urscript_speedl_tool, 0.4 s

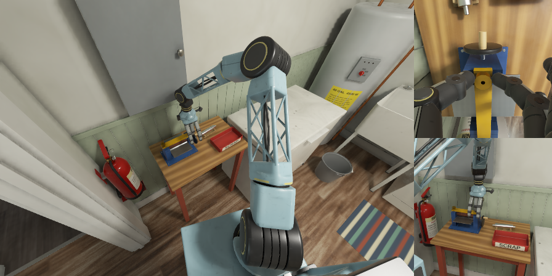R -115 755 741, 1 100 1, 50 0 -87, 25, tips 0 -25 176, 30 96 176, 0 23 179, -30 96 176. Camera 917, 0 75 67, 100 0 0

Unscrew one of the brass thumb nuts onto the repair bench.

speedl(in_tool([-0.002, 0.000, -0.003, -0.01, 0.01, 1.68]), a=5)
rq_move(197)
set_thumb([0.000, -0.014, 0.001])
set_index([0.000, 0.033, -0.018])
set_middle([0.000, 0.016, -0.001])
set_ring([0.000, 0.033, -0.018])
